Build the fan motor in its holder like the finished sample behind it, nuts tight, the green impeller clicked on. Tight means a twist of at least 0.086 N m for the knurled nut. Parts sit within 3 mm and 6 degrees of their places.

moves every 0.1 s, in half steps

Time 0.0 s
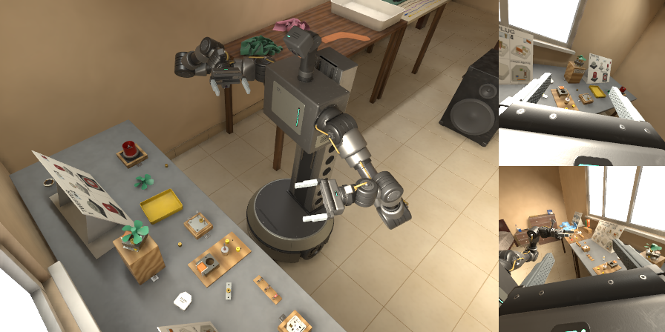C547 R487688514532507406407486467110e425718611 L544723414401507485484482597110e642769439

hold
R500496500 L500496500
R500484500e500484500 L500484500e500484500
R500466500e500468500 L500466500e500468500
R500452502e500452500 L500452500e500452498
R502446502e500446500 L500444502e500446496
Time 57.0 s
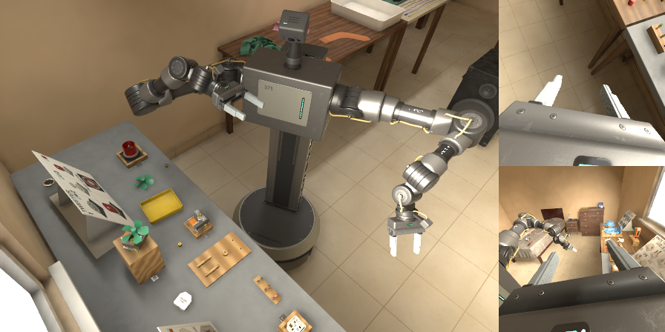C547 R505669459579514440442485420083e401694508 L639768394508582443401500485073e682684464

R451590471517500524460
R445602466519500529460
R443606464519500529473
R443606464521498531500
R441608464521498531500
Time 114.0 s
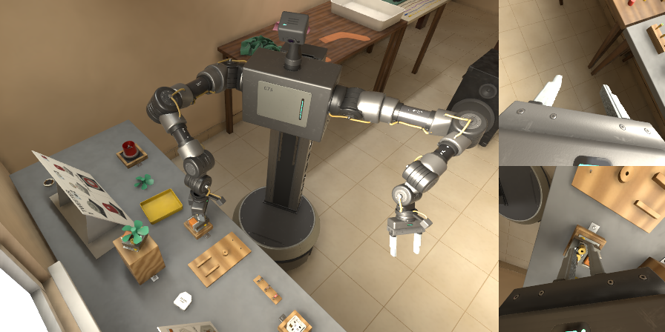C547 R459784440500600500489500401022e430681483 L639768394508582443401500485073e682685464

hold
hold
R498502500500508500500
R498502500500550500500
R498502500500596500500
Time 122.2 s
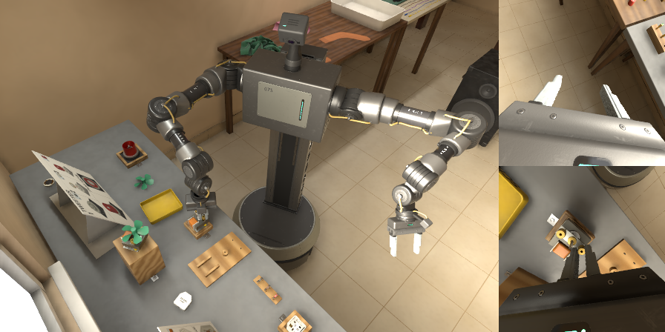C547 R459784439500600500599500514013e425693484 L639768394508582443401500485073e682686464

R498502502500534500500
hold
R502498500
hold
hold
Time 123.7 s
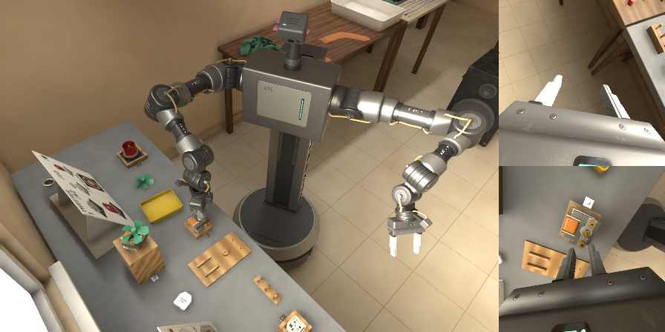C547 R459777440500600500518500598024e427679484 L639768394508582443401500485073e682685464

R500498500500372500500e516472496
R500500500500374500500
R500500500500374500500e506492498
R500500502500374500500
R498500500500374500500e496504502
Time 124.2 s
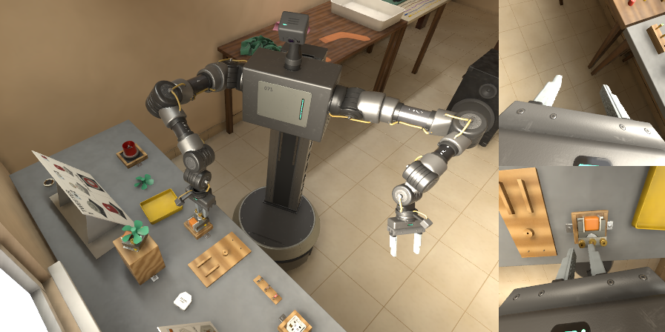C547 R459777440500600500415500552024e430675484 L639768394508582443401500485073e682685464

R498498500500374500500
R500500500500372500500e498504500
R500498500500374500500e496504502
R500502500500372500500
R500514500500374498500e498510498
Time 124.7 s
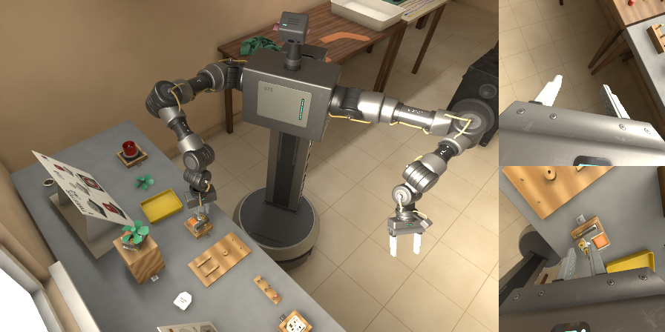C547 R459777440500600500414500449024e430675484 L639768394508582443401500485073e682685464

R500528500500374498500e496522496
R500538502500372500500e496532494
R498536500500382500476e502528492
R500522500500422500500e500518496
R500508500
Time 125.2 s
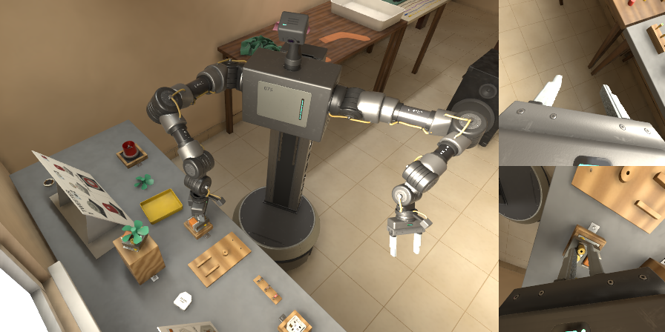C547 R458784440500600500489500401021e430681482 L639768394508582443401500485073e682685464

hold
R500500502500508500500
R500500500500548500500
R500500500500594500500
R500500500500620500500
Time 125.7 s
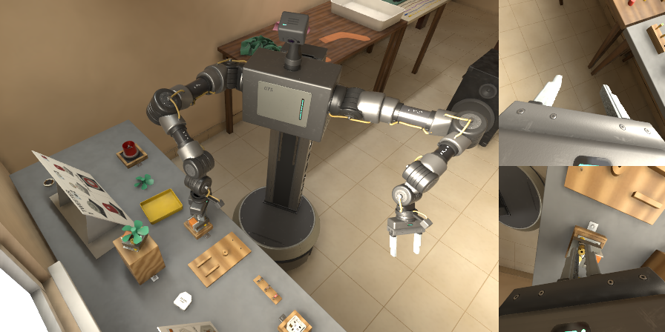C547 R459785440500600500466500406013e429683483 L639768394508582443401500485073e682685464

R500500500500626500500
R500500500500626500500
R500500500500626500500
R500500500498626500500
R500500500498626500500e490520506
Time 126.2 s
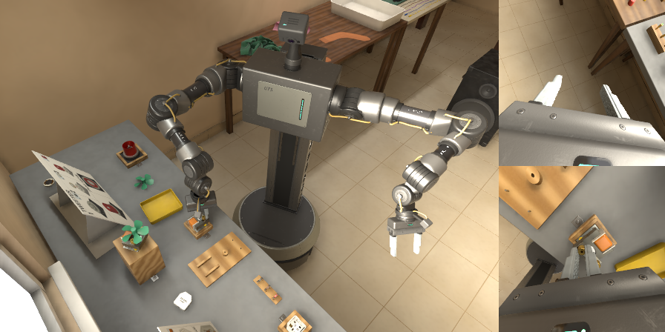C547 R459785440500600500401500486013e425691484 L639768394508582443401500485073e682685464

R500500500500626500500e500502500
R498500500500628500500
R498500500500626500500e500498500
R498500500500626500500e500500500
R498500500500626500500e504492498
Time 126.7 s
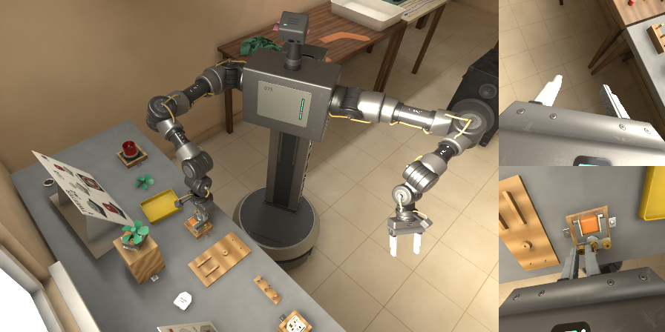C547 R459785440500600500441500581013e425691484 L639768394508582443401500485073e682685464

R498502500500626500500e504502498
R498500500500626500500e504500498
R498500500500626500500e500502500
R498500502500626500500e504496498
R498500502502628500500e500498500
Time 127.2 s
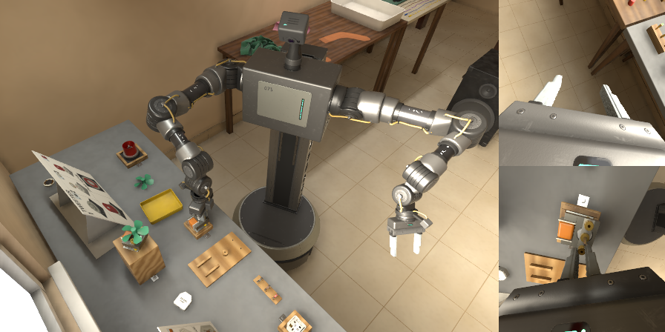C547 R459785439500600499544500590013e425691484 L639768394508582443401500485073e682685464

R498500502502626500500
R498500502500628500500e500502500
R498500502500626500500
R498500502500618500511e500500500
R500502502500578500500
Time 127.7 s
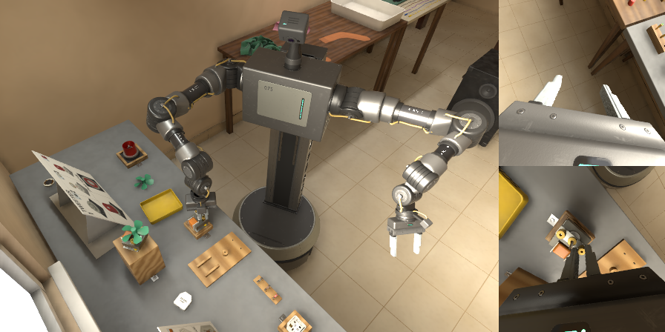C547 R459785439500600500600500504013e425693484 L639768394508582443401500485073e682685464

R500500502500534500500
hold
R498500500
hold
R500500500
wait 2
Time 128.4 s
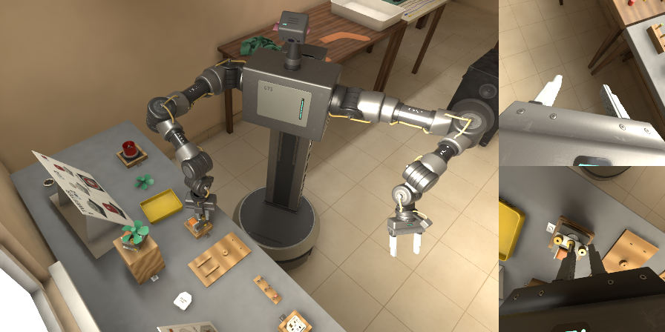C547 R459785440500600500599500489024e425693484 L639768394508582443401500486073e682685464

R500482500500452500500
R500468500500404500500e506456500
R500460500500378500500e510442500
R500466502500374500500
R500478500500376500500
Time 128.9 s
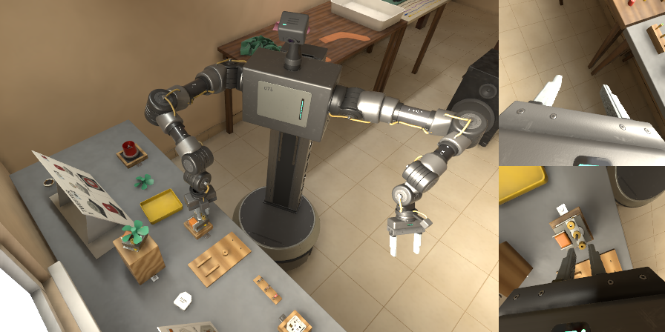C547 R459778440500600500581500558024e426683485 L639768394508582443401500485073e682685464

R500492500500374500500
R500500500500374500500e514472496
R500500500500376500500
R500498500500376500500
R502498500500376500500
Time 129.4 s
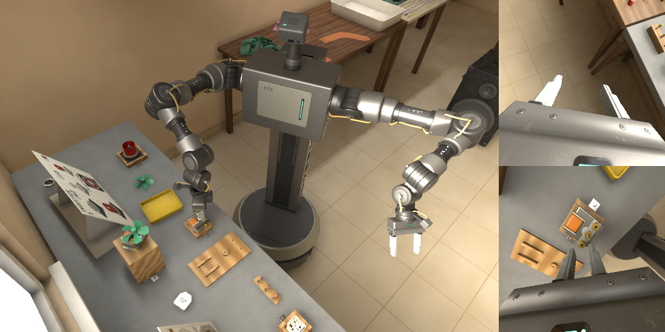C547 R459777440500600500487500599024e429677484 L639768394508582443401500485073e682685464

R500500500500374500500e508486498
R498500500500374500500e502494500
R498500500500374500500e498504500
R500500500500376500500
R500500502500376500500e498500502
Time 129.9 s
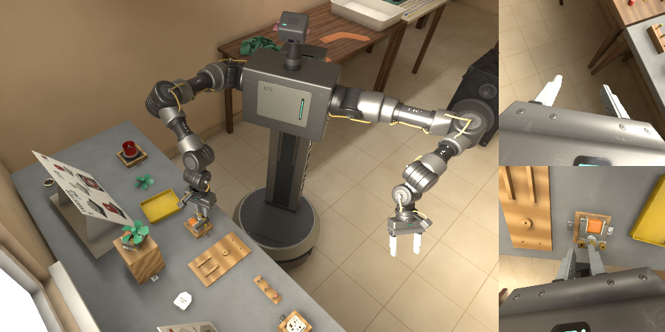C547 R459777440500600500406500535024e430675484 L639768394508582443401500485073e682685464

R500500500498374500500e496502502
R500500500498374500500e496502502
R500502500500374500500e498504500
R500514502500374500500
R500528500500374500500e496526496
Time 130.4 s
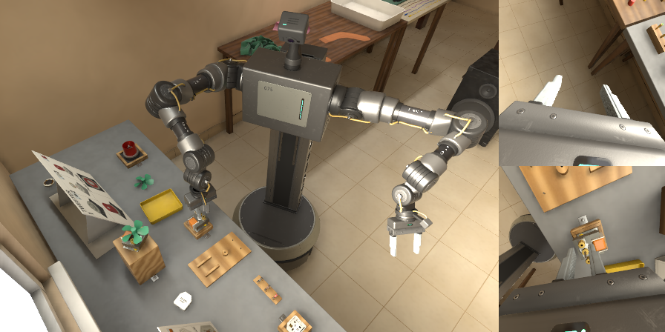C547 R459778440500600500425500434024e430676484 L639768394508582443401500485073e682685464

R500536500500374500500e498528494
R498536500500382500476e498532494
R498522500500424500500e500518496
R500510502500468500500e500510498
R500500500500494500500e502502498
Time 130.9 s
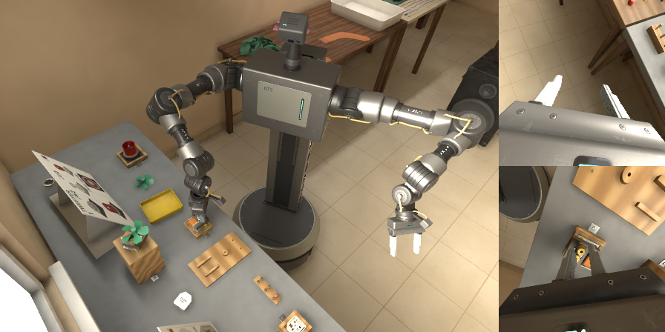C547 R458785439500600500492500400024e429681483 L639768394508582443401500485073e682685464

Re502502498
hold
R500500500
hold
R500500500500508500500
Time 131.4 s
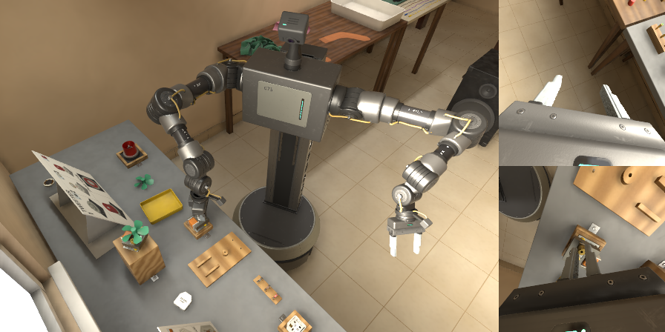C547 R459785440500600500492500400013e430681483 L639768394508582443401500485073e682685464

R500500500500548500500
R500500500500592500500
R500500500500618500500
R500500500500626500500
R500500500500624500500
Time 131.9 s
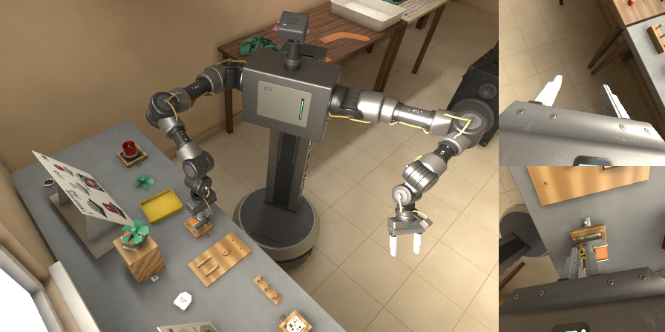C547 R459785440500600500421500439013e427686483 L639768394508582443401500485073e682685464

R500500500500626500500
R500500500500626500500e488522506
R500500500498626500500
R500500500500626500500e500504500
R500500500500626500500
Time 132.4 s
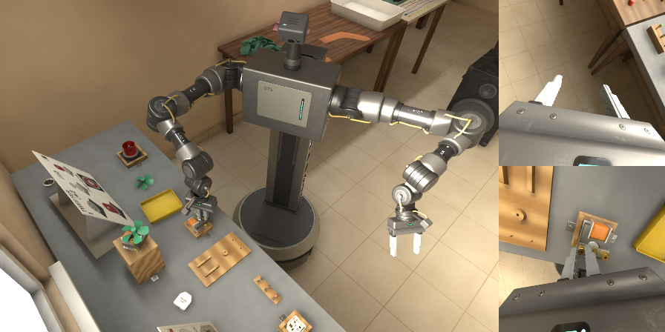C547 R459785440500600500409500540013e425692484 L639768394508582443401500485073e682685464

R498500500500626500500e500494500
R498500500500628500500
R498500500500626500500e500494500
R498500500500626502500e500496500
R498500500500624502500e504496498
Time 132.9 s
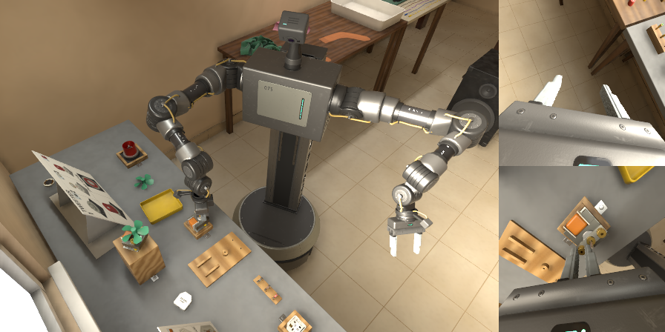C547 R459785440500600500493500600013e425691484 L639768394508582443401500485073e682685464

R498500500500626500500e498500502
R498500500500626500500e500498500
R498500502500626500500e500498500
R498500502500624500500
R498500502500624500500e500498500
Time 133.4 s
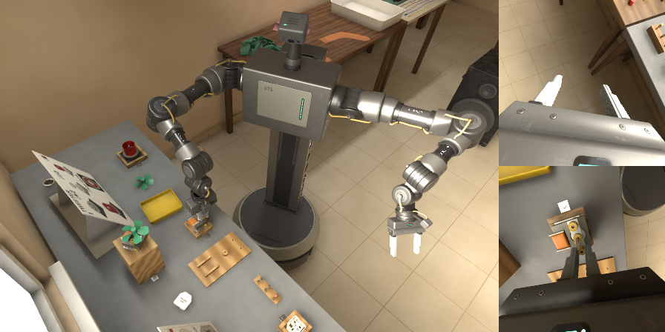C547 R459785439500600499578500562013e425692484 L639768394508582443401500485073e682685464

R498500502502626500500
R498500502502618500511e504502498
R500500502500578500500
R500500502500534500500
hold
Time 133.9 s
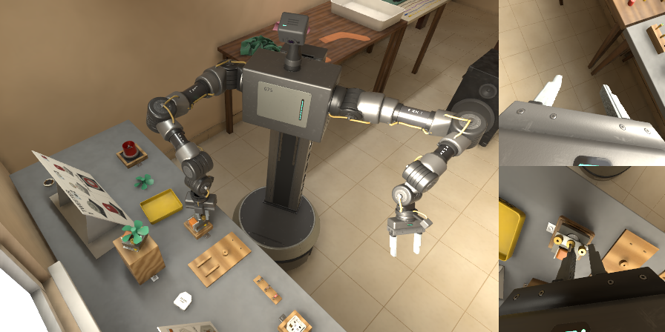C547 R459785440500600500599500489024e425693484 L639768394508582443401500486073e682686464

R500500500
hold
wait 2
R500484500500452500500
R500468500500402500500e506452500
R500460500500376500500
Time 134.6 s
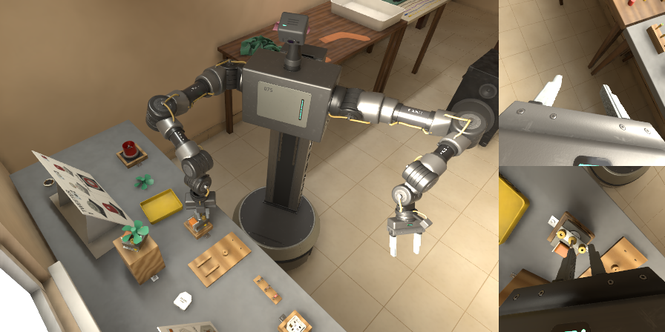C547 R458782440500600500598500520024e425689484 L639768394508582443401500485073e682685464

R500464502500374500500
R502478502500372500500
R498492500500372500500e512468498
R500500500500374500500e514472496
R500500500500372500500
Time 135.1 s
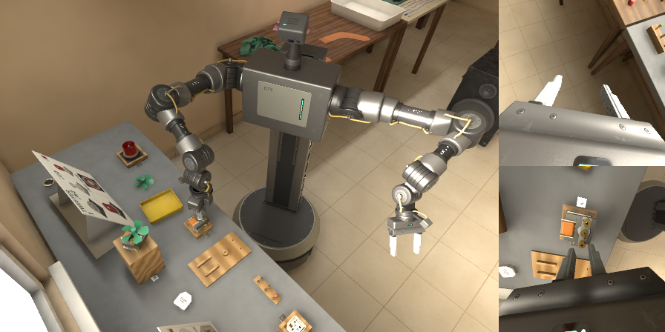C547 R458777440500600500528500596024e428679484 L639768394508582443401500485073e682685464

R500498500500372500500
R500500500500372500500
R500498500500372500500e504490500
R500500500500374500500
R500500500500374500500e500500500
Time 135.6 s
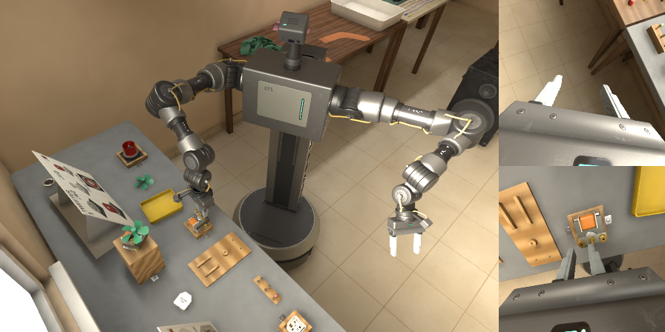C547 R459777440500600500427500569024e430675484 L639768394508582443401500485073e682685464

R500500500500374500500e500500500
R500500500500372500500
R498500500500374500500e500500500
R500498500500372500500
R500502502500372500500e492512502
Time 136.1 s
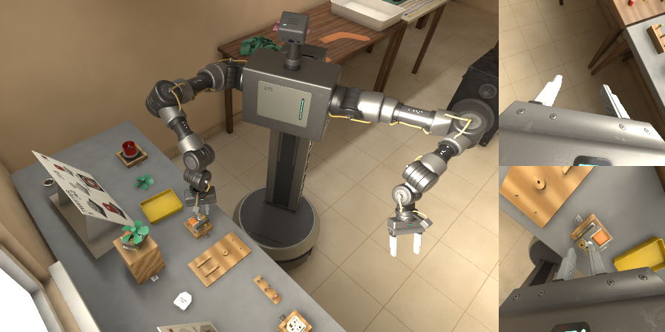C547 R459777440500600500405500468024e430675484 L639768394508582443401500485073e682685464

R500514502500374500500
R498528502500374500500e496526496
R498536498500374500500e498528494
R500536500500382500476e498530494
R500524500500420500500e500516496
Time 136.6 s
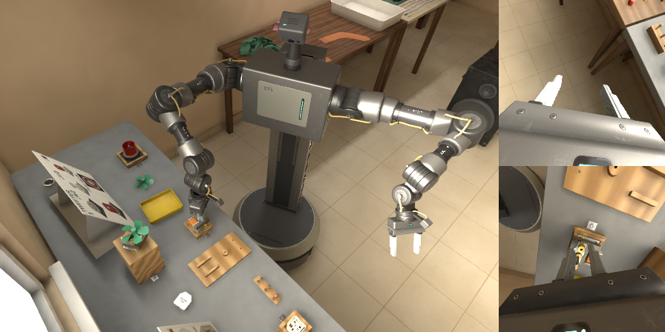C547 R459783439500600500474500403024e430680483 L639768394508582443401500485073e682685464

Re500508498
hold
R500500500500508500500
R500500500500548500500
R500500500500594500500
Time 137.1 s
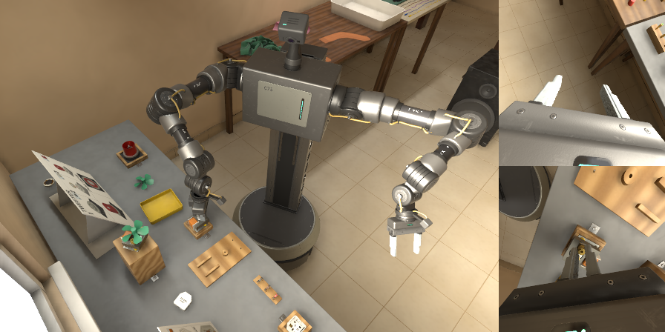C547 R459785440500600500487500401014e429682483 L639768394508582443401500485073e682685464

R500500500500620500500
R500500500500626498500
R500500500500626500500
R500500500500628500500
R500500500500626500500e492522504
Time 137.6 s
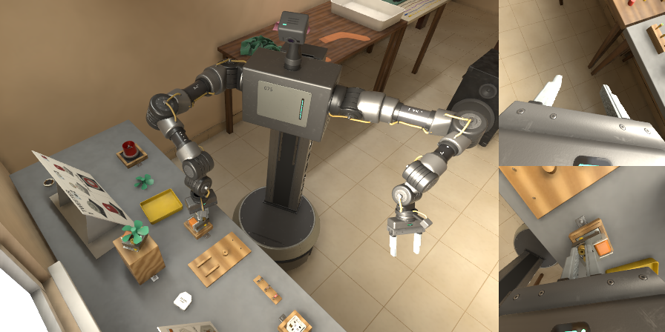C547 R459785440500600500407500463013e426689484 L639768394508582443401500485073e682685464

R500500500500626500500
R500500500500626500500e500504500
R500500500500626500500
R500500500500628500500e500496500
R498500500500628500500
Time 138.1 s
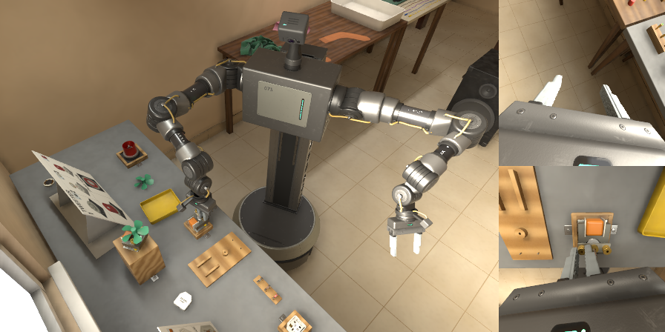C547 R459785440500600500424500565013e425692484 L639768394508582443401500485073e682685464

R498500500500628500500e500492500
R498500500500626502500
R498500500500626502500e500498500
R498500500500626500500e498498502
R498500500500626500500e500494500
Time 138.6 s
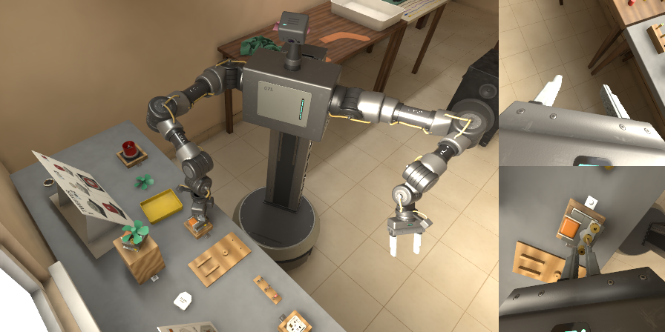C547 R459785440500600500523500597013e425692484 L639768394508582443401500485073e682686464

R498500502500628500500e504494498
R498500502500626500500
R498500502500628500500e498502502
R498500502502626500500
R500500502502620500511e502502498
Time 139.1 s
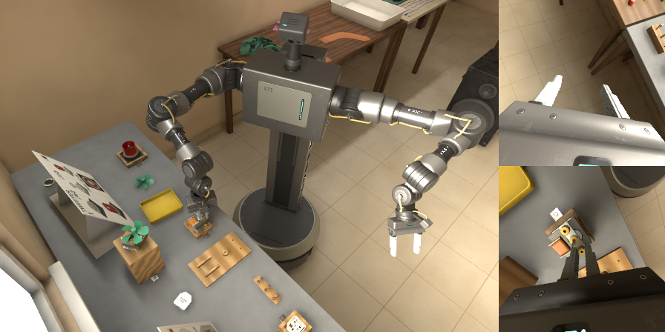C547 R459785440500600500594500534013e425692484 L639768394508582443401500485073e682686464

R500500502500578500500
hold
R500500500500506500500
hold
hold
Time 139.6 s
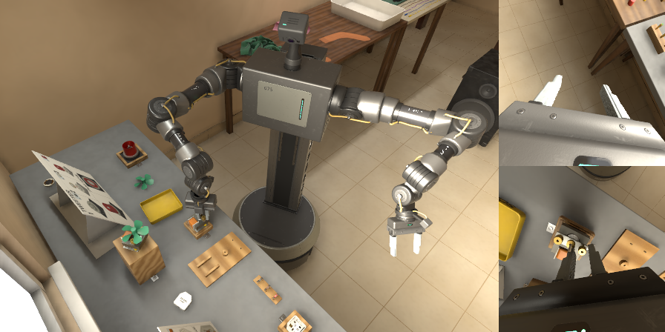C547 R459785440500600500599500489024e425693484 L639768394508582443401500486073e682685464

hold
R500484502500452500500
R500468502500404500500e506456500
R500460500500378500500e506446502
R500466500500376500500e508450502
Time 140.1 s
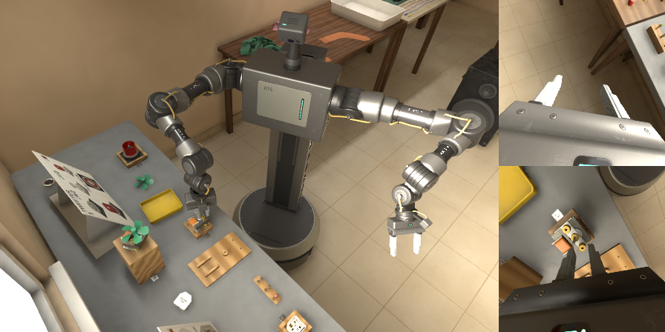C547 R459780440500600500592500540024e426686484 L639768394508582443401500485073e682685464

R500478500500374500500e510460500
R500490500500374500500e512468498
R500498500500374500500e514472496
R500500500500374500500
R500498500500374500500
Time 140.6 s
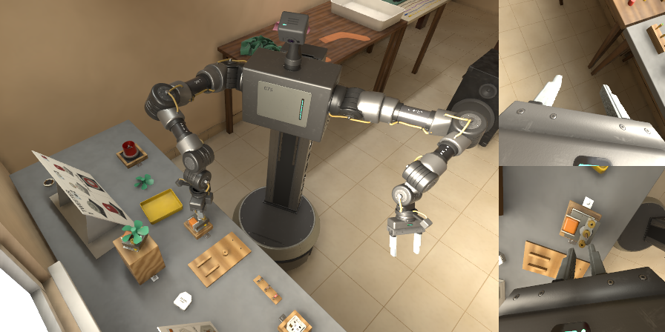C547 R459777440500600500508500600024e428678484 L639768394508582443401500485073e682685464

R500500500500374500500
R500500500500374500500e506490498
R500500502500376500500
R500500502500374500500e500502500
R498500500500374500500
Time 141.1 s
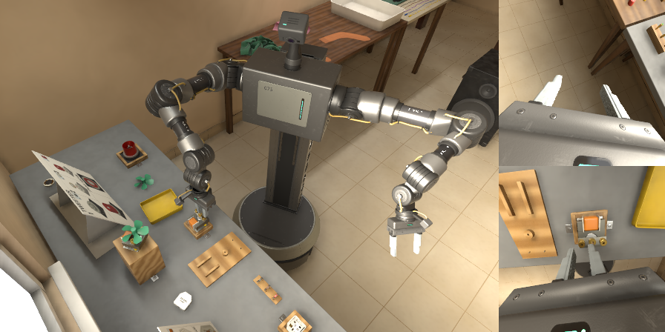C547 R459777440500600500416500554024e430675484 L639768394508582443401500485073e682685464

R500500500500376500500e498504500
R500498500500376500500e498504500
R500500500500374500500
R498504500500374500500e498504500
R500514500500374500500
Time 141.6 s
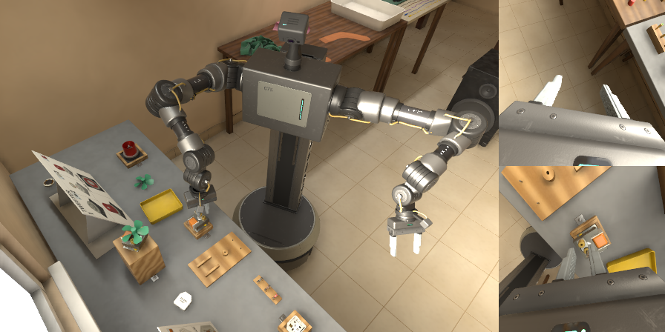C547 R459777440500600500408500461024e430675484 L639768394508582443401500485073e682685464

R500528500500376500500e496526496
R500536500500374500500e498530494
R500536500500382500476e494536496
R498522500500422500500e498522496
hold
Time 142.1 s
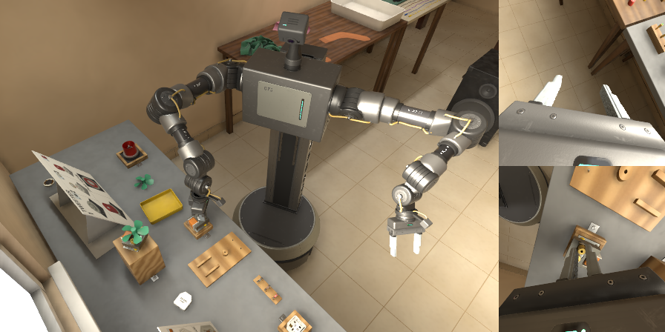C547 R459784440500600500486500401015e430681483 L639768394508582443401500485073e682685464

R500502500500494500500
R500502500500508500500
R500502500500546500500
R500502500500590500500
R500502500500616500500
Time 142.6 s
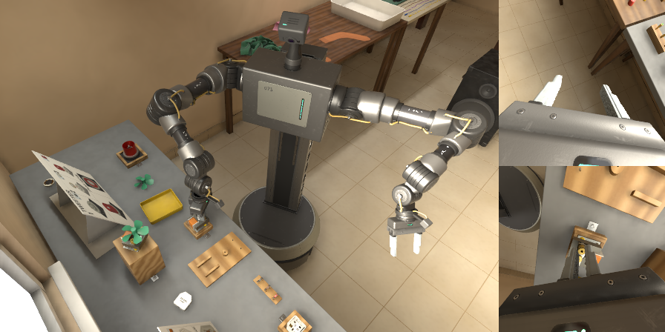C547 R459784440500600500465500406013e429683483 L639768394508582443401500485073e682685464

R500502500500622500500
R500502500500622500500
R500502500500622500500
R500502500498622500500e492522504
R500502500498624500500
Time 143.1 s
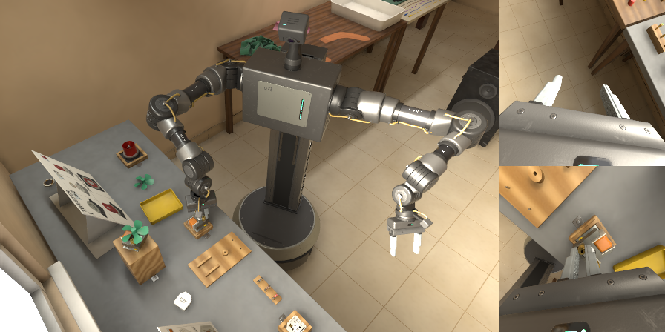C547 R459784440500600500402500482013e426690484 L639768394508582443401500485073e682685464

R500502500500624500500e496510502
R500502500500624500500e500506500
R500502500500622500500e500496500
R498502500500624500500e500500500
R498502500500622500500e500502500
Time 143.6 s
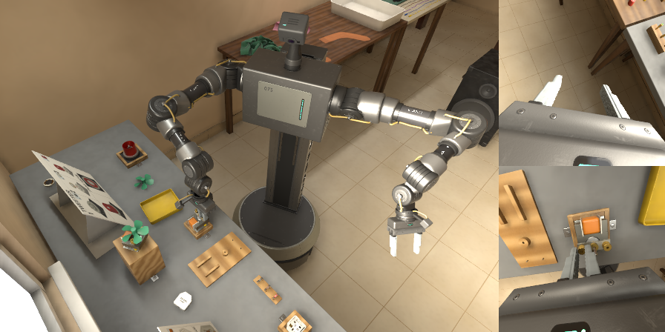C547 R459784440500600500435500576013e425691484 L639768394508582443401500485073e682685464

R498502500500622500500e500500500
R498502500500622500500
R498502500500620500500e500500500
R498502500500620500500e500502500
R498502502500622500500e504494498
